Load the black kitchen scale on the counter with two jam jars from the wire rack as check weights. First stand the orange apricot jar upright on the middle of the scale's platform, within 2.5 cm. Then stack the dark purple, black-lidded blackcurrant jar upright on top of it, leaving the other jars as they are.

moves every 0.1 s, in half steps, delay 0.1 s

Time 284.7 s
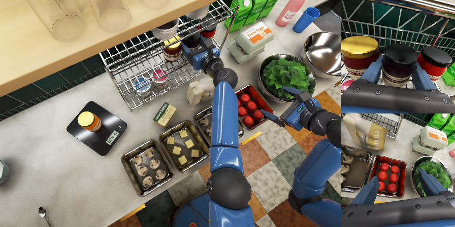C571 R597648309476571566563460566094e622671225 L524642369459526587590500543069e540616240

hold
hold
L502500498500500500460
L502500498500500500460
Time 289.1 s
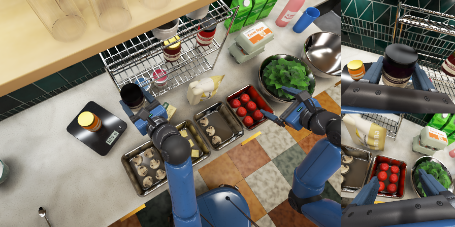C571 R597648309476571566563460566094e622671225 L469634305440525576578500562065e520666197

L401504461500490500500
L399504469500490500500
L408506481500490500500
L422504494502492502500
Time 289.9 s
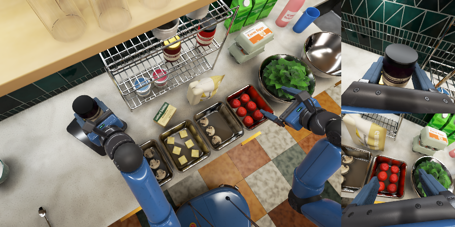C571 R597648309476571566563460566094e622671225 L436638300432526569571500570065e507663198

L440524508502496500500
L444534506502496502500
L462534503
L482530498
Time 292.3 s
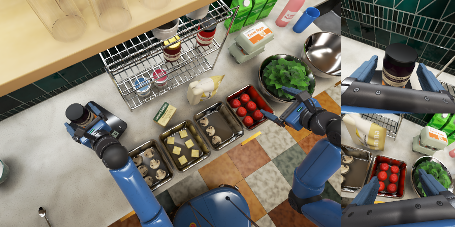C571 R597648309476571566563460566094e622671225 L423657299430526567569500572094e505664194

L541470459
L551462449
L558456444
L553454447
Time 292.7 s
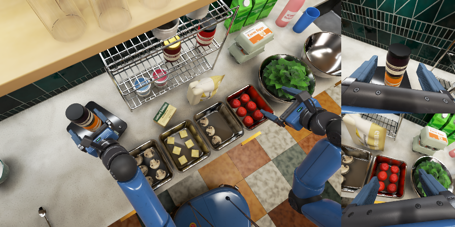C571 R597648309476571566563460566094e622671225 L434649289430526567569500572094e511669187

L545460457
L531472471
L516484482
L506492492
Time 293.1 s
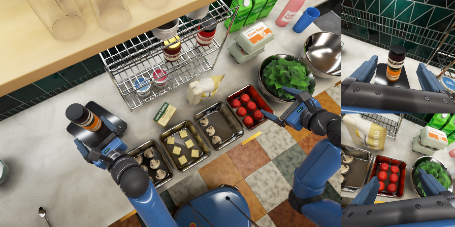C571 R597648309476571566563460566094e622671225 L441643282430526567569500572094e514671183

hold
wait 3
L500500502
hold
hold
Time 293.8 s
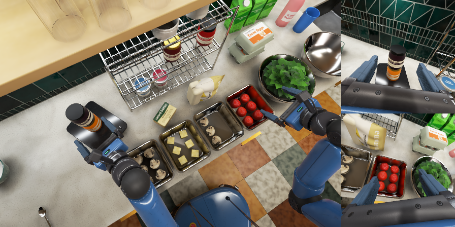C571 R597648309476571566563460566094e622671225 L441643282430526567569500572094e514671183

hold
hold
hold
hold
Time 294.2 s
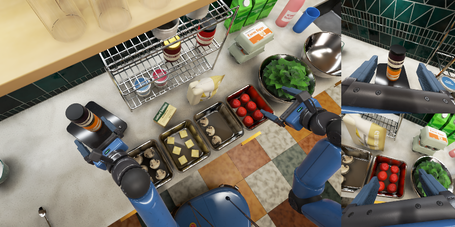C571 R597648309476571566563460566094e622671225 L441643282430526567569500572094e514671183

hold
hold
hold
hold
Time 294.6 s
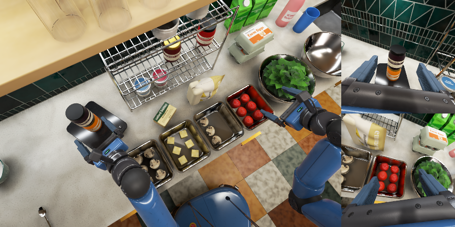C571 R597648309476571566563460566094e622671225 L441643282430526567569500572094e514671183

done
